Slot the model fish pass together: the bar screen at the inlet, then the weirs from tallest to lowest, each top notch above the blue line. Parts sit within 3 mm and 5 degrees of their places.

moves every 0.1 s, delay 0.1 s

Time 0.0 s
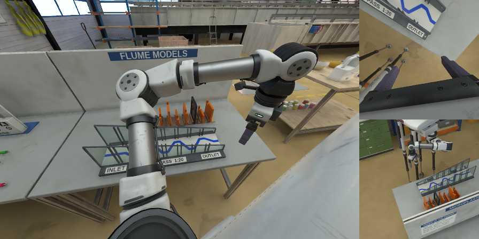C542 R558578323499600504560497580110e471540324

hold
B499498498
B498492491
B496483482
B494474474
B492468467
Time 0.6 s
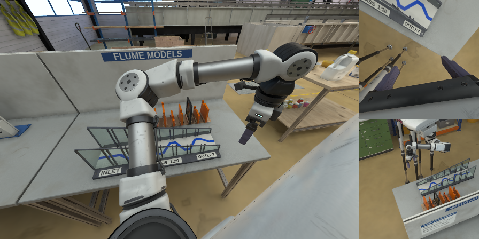C542 R558578323499600504560497580110e469540323

B490463462
B489461459
B489461459
B490463461
B492467466
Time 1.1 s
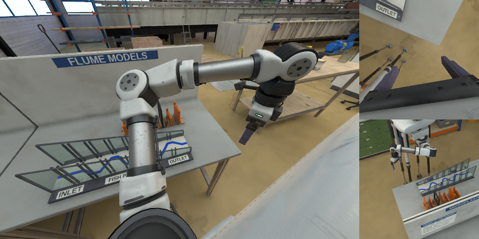C542 R558578323499600504560498580110e467540322

B493473472
B495480479
B497488487
hold
hold
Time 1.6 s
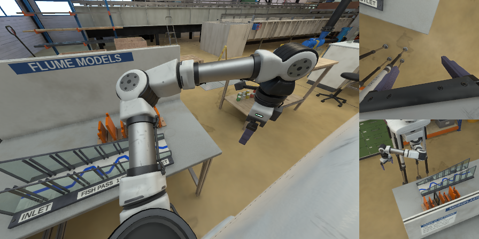C542 R558578323498600504560498580110e470540324

hold
hold
hold
hold
hold
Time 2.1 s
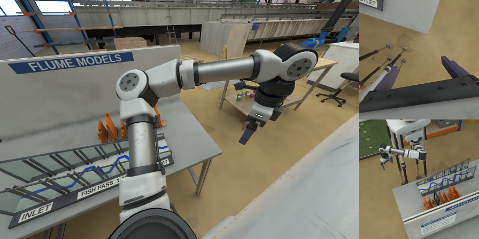C542 R558578323499600504560497580110e471540324

R494500503
R487501507500500500460
R474503513501501501460
R463504519503502502460
R455504523505503504500e464508490
R451504525507504506460e464507488
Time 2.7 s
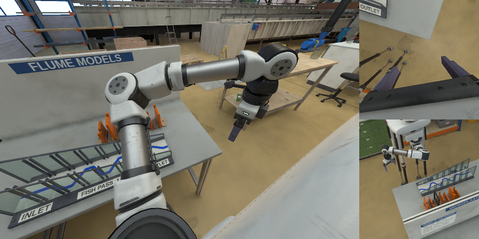C542 R548579328498600506561497579106e462541322

R450505527509506507460e465506486
R450505527510506508460e465505484
R450505527510506509464
R450504527510507509500
R450505527510507508500e466498473
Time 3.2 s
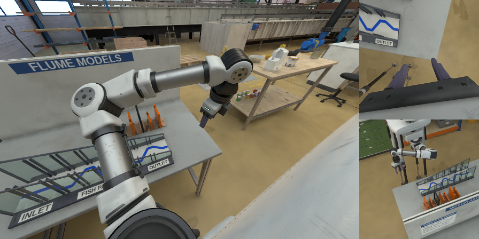C542 R523582341487597521569494572054e444545315

R450505526510507508500e466492467
R450505527510506508500
R450505527510506509500
R451506527510507508500
R451506527510507508500
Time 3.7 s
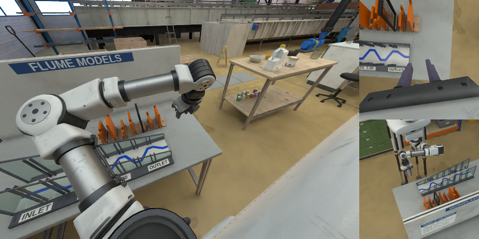C542 R497584354477589539578493562034e427545300

R451506526511506508500
R451506526511506508500
R451507526510507508500
R451507526510507509500
R452507526510506509500
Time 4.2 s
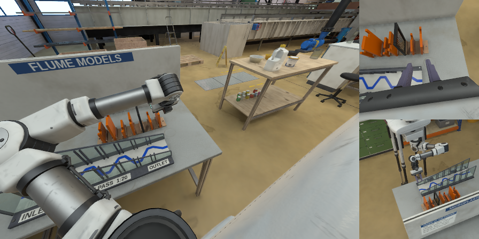C542 R472588368471577557586495551034e414551285

R453508526510506508500
R453510526509506506500
R454511524508505505500
R459511521505503504500
R467510517503502503500
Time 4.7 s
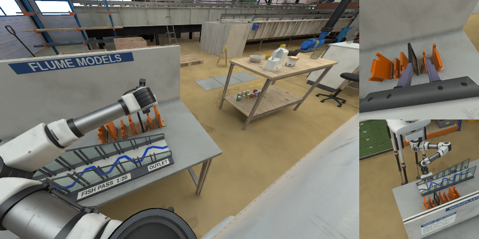C542 R447592381469563571591499541034e406561272

R479507512
R488504506501500500500
R494502503
R496501502
R498501501
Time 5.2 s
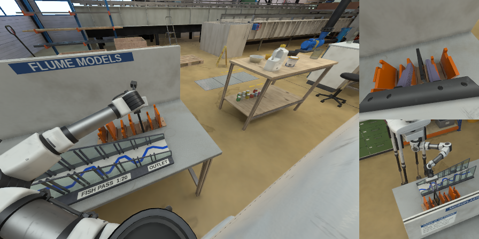C542 R437596386468560573592500540034e404565269

hold
hold
hold
R499504503
R498509506
R496517511500499500500
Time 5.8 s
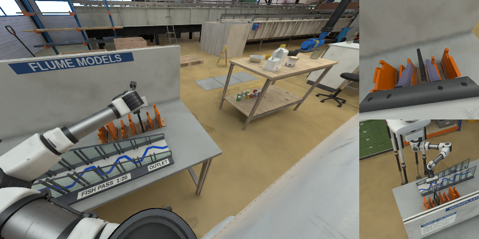C542 R436597387468560573592500540034e404566269

R495523514501499500486
R495526514
R496525511
R497519508
R498512505
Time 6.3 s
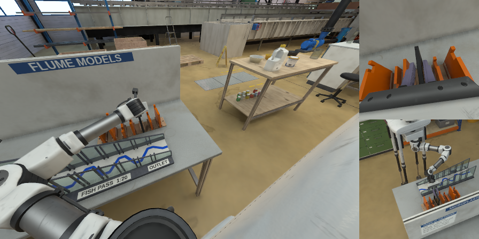C542 R434608393468560573591500541020e405573273

R499505502
hold
R500500500
R500500500500500500480
hold
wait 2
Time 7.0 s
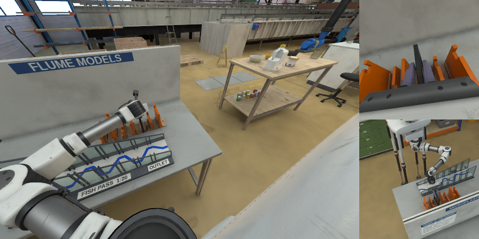C542 R433611394468560573591500540020e405575274

hold
hold
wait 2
R500493500e500492499
R500485500
R500470500
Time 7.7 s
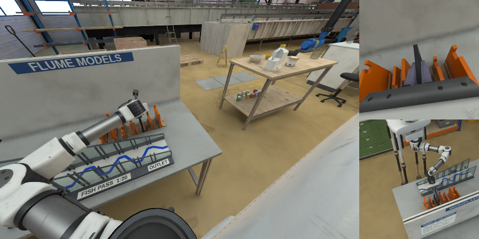C542 R433609394468560573591500540011e405574274

R500460499
R497451497
R493449492
R484452482
R475460472
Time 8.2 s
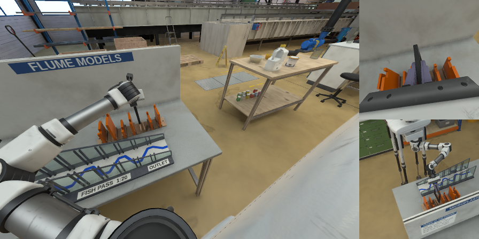C542 R432587391468560573592500540011e406563272

R469468465e493487456
R467474462
R466479460
R465482459
R464485458
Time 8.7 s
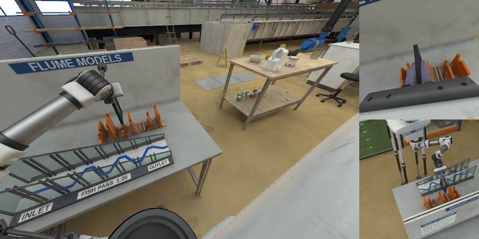C542 R416573373468560573592500540011e403558250

R464487458
R464489458
R464490458
R463491457
R463492457500499501500
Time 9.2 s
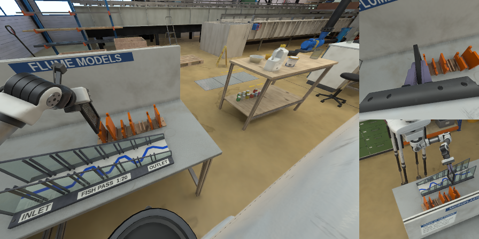C542 R398567351468560573592499540011e403562226

R463493457
R464495457
R463496457
R463497457
R463498457
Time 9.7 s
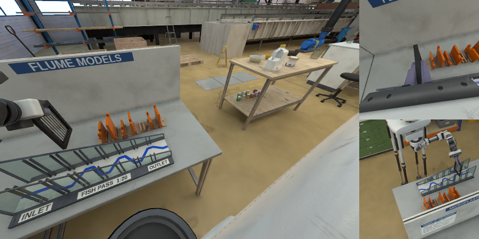C542 R379565329467560573591500541011e409570207

R463500457
R463501457
R465503458
R468505463
R473508469
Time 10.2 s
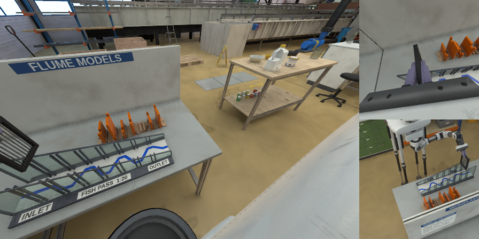C542 R361565307468560573591500540011e414577196

R483508480
R491507489
R497504496
R499502498
R500501499
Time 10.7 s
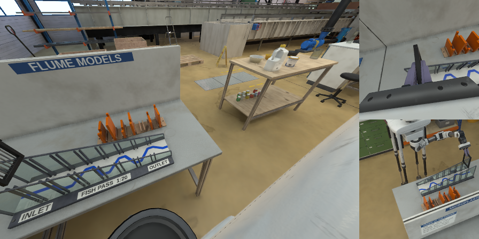C542 R354568299468560573591500541011e416582193

hold
hold
hold
R500503499
R500507498
R500511498
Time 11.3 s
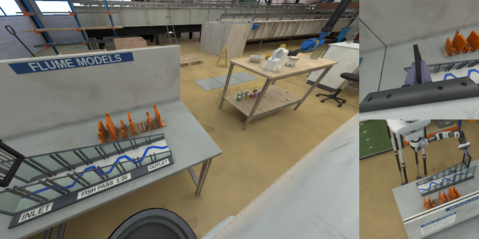C542 R354570299468560573591500541011e416582193

R500513499
R501518500
R501524500
R500532500499500500500
R499537500
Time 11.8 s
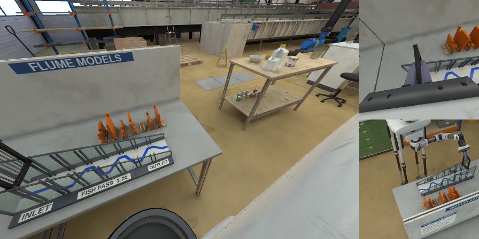C542 R354579299468560573591500541011e418588191

R500541499
R500542499
R500542499
R500540499
R500533499
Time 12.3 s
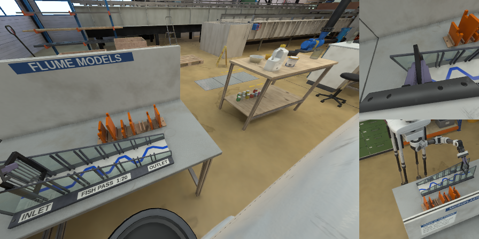C542 R354598299468560573591500540011e422601190

R500525500
R500515499
R500508499
R500503499
hold
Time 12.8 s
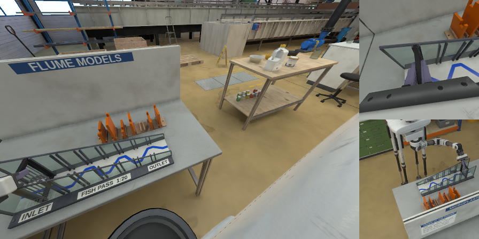C542 R354610298468560573592500540011e425608189

hold
R500500500
hold
R500500500500500500500
hold
R500500500500500500523
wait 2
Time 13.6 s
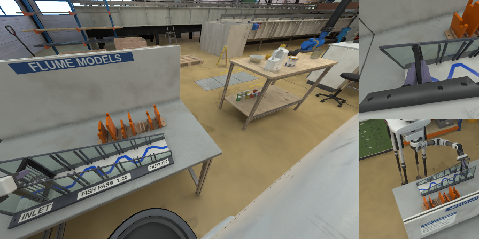C542 R354610298468560573592500540011e425608189

hold
R500500500
hold
R500498500
R500491500
R500480501499500500500
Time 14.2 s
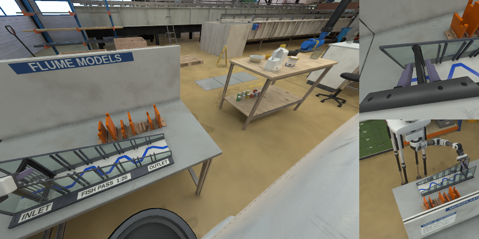C542 R354610298468560573592500540034e425608189

R502466505498502502500
R507461514494506506500
R514466528487515513500
R519477536481522520500
R519487537478527523500
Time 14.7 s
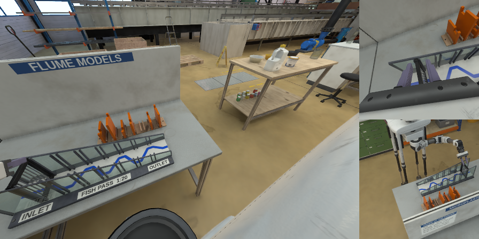C542 R357595304469564570595511531034e418595193

R518493534477529523500
R517496533477531521500
R517498532478532520500
R517499532479534519500
R518500532479535517500
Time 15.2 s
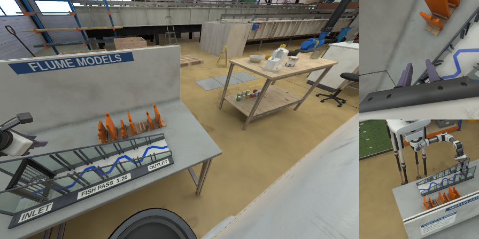C542 R365591320475578558586545476034e407575209

R518501533480536516500
R518502532481536515500
R518503532481537513500
R518503532482538511500
R518504532483539510500
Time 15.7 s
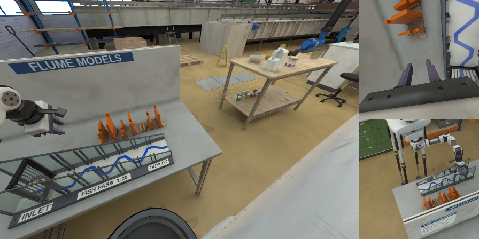C542 R375591338483591539531542415034e402564231

R517505531483540509500
R517506531484541507500
R517507531485541505500
R517509531486541503500
R518510532486542502500
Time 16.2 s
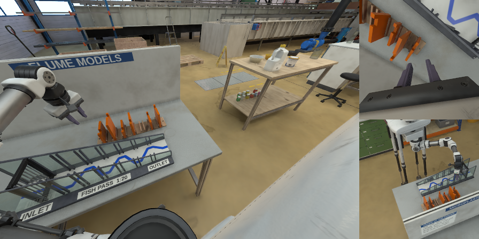C542 R383593353491597522467518407034e403559257

R519512534487542501500
R519516534489538499500
R517522532492529498500
R513524526495518499500
R508519516498508500500
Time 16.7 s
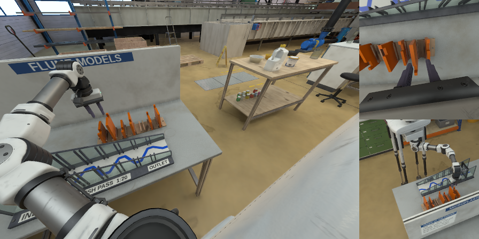C542 R393601371500600501412501452034e411560284

R503512507
R500506502
R500504501501500500500
hold
hold
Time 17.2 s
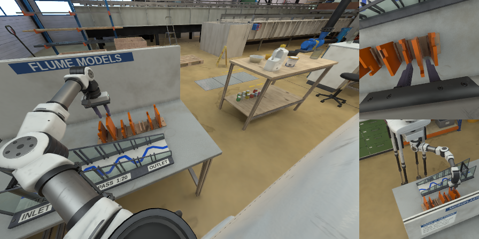C542 R395607376500600500409500459034e413563289

hold
R501506499
R501514499499500501486
R501524499
R500529500
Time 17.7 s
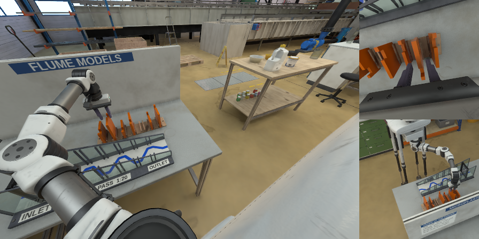C542 R395611376500600499409499459034e413565288

R500525499
R500517499
R500507500
hold
R500500500
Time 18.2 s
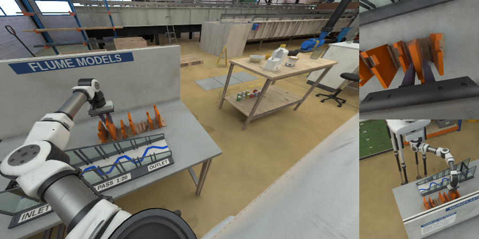C542 R395620375500600499409499459020e411569287

R500500500500500500480
hold
hold
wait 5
R500493500
R500485500
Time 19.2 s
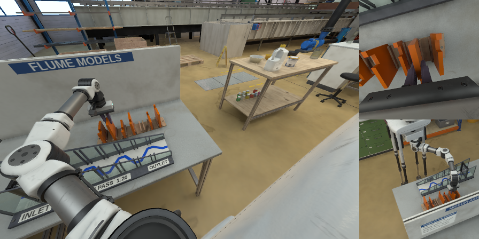C542 R395620376500600499409499459011e411569288

R500471500500497500500
R500460499500492500500
R499453498500481500500
R498451496500469500500
R497457490500461500500
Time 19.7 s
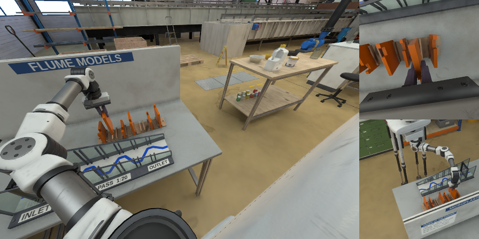C542 R395607375500600499412499452011e413562288

R495464483500458500500
R493471477500457500500
R491474474500457500500
R490478471500458500500
R489481469500458500500
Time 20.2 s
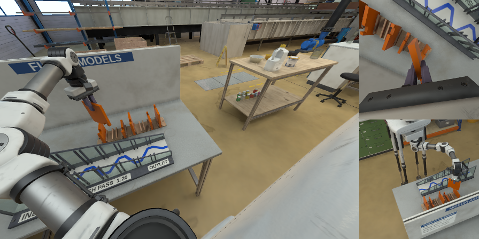C542 R393587366500600499471499404011e413552282

R489484467500458499500
R489487467500457499500e492494470
R489489466500457500500
R489490466500458500500
R489491465500458500500
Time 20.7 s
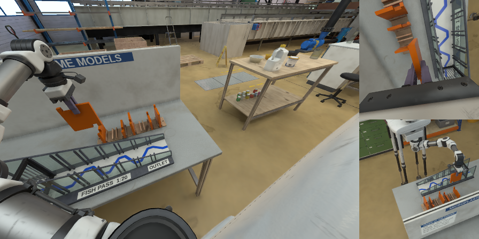C542 R387580350500600500545500411011e408547266

R488493465500458500500
R488494465500457500500
R488495465500457499500
R488497464500458499500
R487499463500458500500
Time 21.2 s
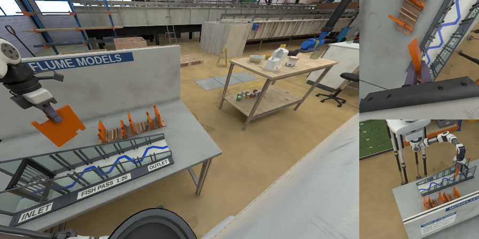C542 R381576332500600500594500465011e407543249

R487500461500458500500
R487502459500460500500
R487506460500469499500
R488509464500480500500
R492510476500491500500
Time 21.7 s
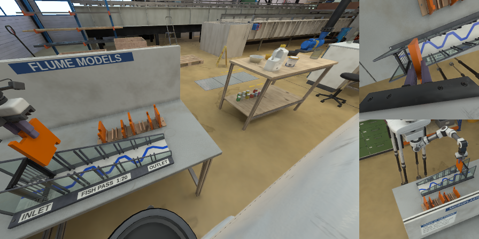C542 R375577312500600501595500533011e410540231

R496508488
R498505496
R499503498
hold
hold
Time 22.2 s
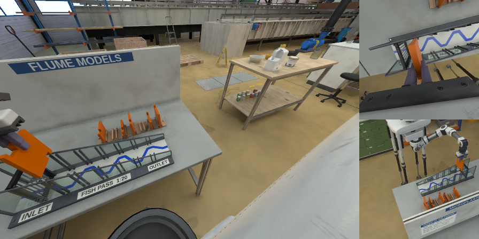C542 R372581305500600501592500540011e410541225

hold
R500503499499499500500
R500507499
R500510499
R500512499
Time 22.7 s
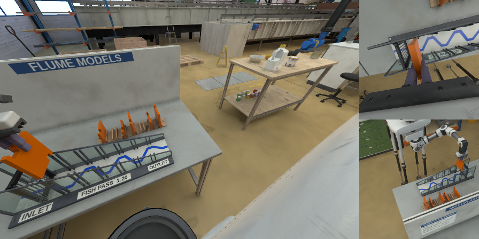C542 R372583304500600500591500541011e410542225

R500515499
R500519500
R500527500499500500500
R500534500
R500539500
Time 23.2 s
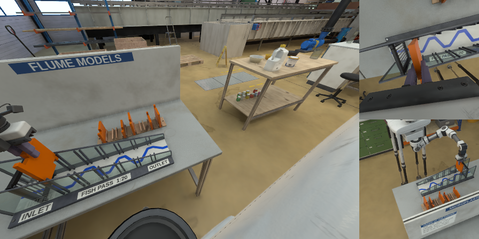C542 R372594304500600499591501541011e409546223

R500539500
R500539500
R500537500
R500531500
R500524500
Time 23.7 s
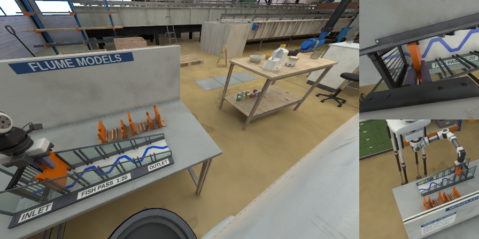C542 R372614304500600499591501541011e406555222

R500515500
R500508500
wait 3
R500500500500500500500
hold
hold
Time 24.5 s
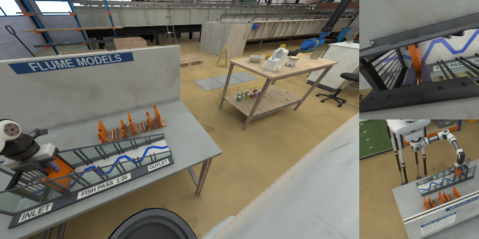C542 R372619304500600499591501541011e406558221

hold
hold
hold
hold
hold
R500500500500500500523
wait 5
R500499500
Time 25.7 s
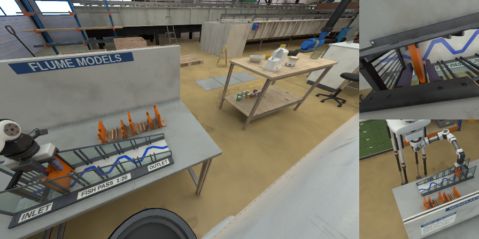C542 R372619304500600499591501541034e406558221

R500493500
R500484500
R501471501
R506464505
R520468518502500501500
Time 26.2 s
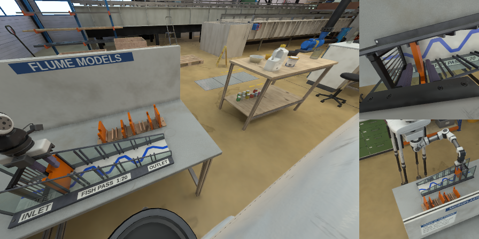C542 R372613304500600499591501541034e406555221

R533479531504500502500
R540488539507500503500
R541493540510500504500
R541496541512500504500
R541496541513500505500
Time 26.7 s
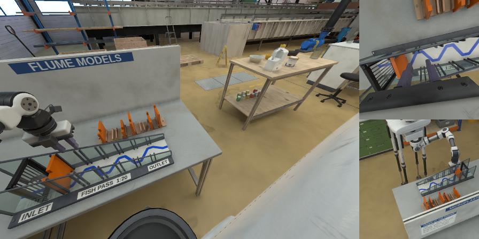C542 R390602321494599510591501541034e407549226

R541497541513500505500
R542498541514501505500
R542499541514501505500
R542499541514500506500e497501523
R541499541513500506500e493513529
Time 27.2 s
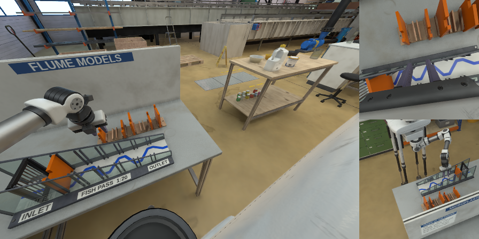C542 R411601343485593533591501540034e406548233

R541500541513500505500e493515533
R541501541513500505500
R542501541514500505500
R542501540514500505500
R541501540513500506500
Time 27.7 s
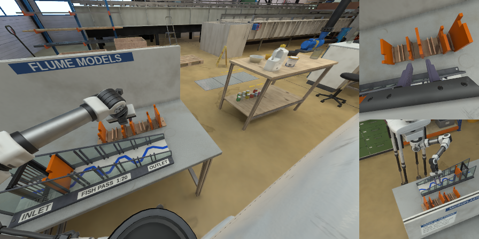C542 R432602364476581554591500541034e405551250

R542503540513500506500
R542504540513500505500
R542505539512500504500
R540507538509500504500
R536509533506501503500
